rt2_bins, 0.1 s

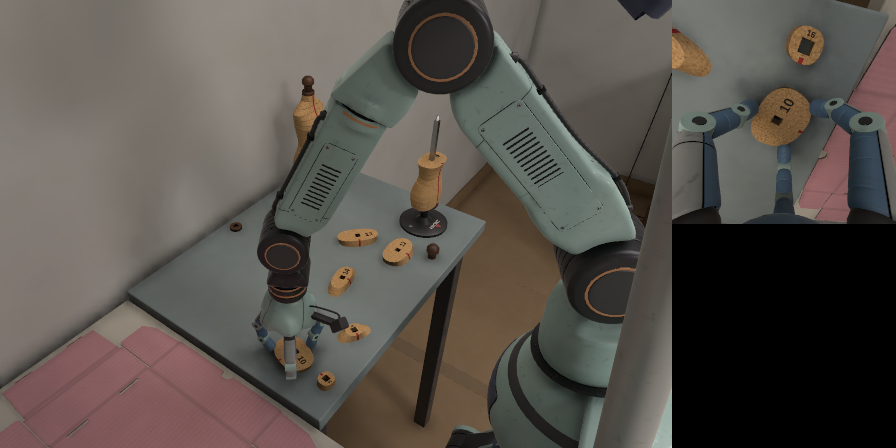R 381 150 838, 1 0 -100, 45 89 1, 62, tips 0 -39 146, 34 20 146, -34 20 146. Base. Camera 37 634 1576, 37 -70 -61, -88 -48 1

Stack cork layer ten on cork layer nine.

0 127 128 131 128 128 124 169 128 128 128 128 128 128 128 128 128 128 128 128
